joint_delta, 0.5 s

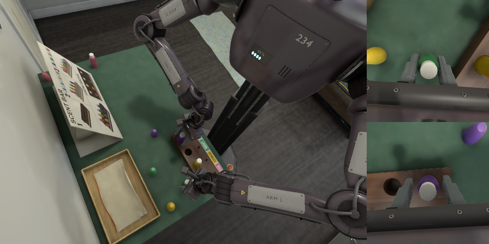R joints 28 43 -93 112 -24 -74 131, 271 -114 60, 32 -11 -94, -29 -96 1, 50. L joints 66 27 -119 86 -30 -10 63, 406 35 46, 6 -34 -94, -99 -17 0, 31. Torso joints 914. Base. Camera 639 52 909, -45 -22 -87, -66 74 15

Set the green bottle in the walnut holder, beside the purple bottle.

R438520578570455444495500 L544523502563472491532490 B500500500
